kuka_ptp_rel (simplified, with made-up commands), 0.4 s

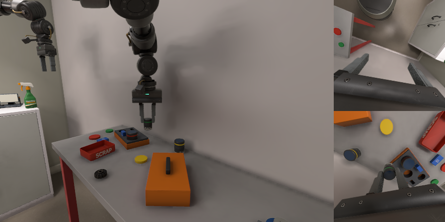R joints 98 41 -115 89 -68 7 99, 570 -347 115, 4 4 -100, -62 78 0, 32. L joints 129 39 -117 113 -78 27 161, 478 289 316, 0 0 -100, 0 100 0, 110. Torso joints 691. Base. Camera 107 -760 289, 80 55 -22, 57 -82 1

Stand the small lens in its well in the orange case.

R: PTP_REL {A1 -0.45, A2 -12.25, A3 0.71, A4 0.51, A5 1.72, A6 0.90, A7 -5.36}
R: GRIP(26.0)
L: PTP_REL {A1 -0.36, A2 0.01, A3 -0.04, A4 0.16, A5 0.23, A6 -0.40, A7 0.22}
SET_torso({t1 3.1})
